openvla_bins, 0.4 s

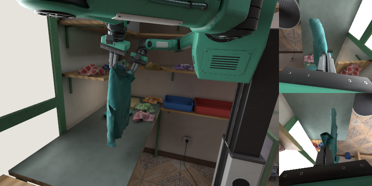R -45 -131 979, -40 90 -17, 91 37 -17, 3. L -120 -122 692, -21 80 57, -92 -36 16, 3. Base. Camera 1387, 5 -96 -28

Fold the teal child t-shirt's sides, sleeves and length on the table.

128 128 128 128 128 128 11 128 128 128 128 128 128 13 123 128 128
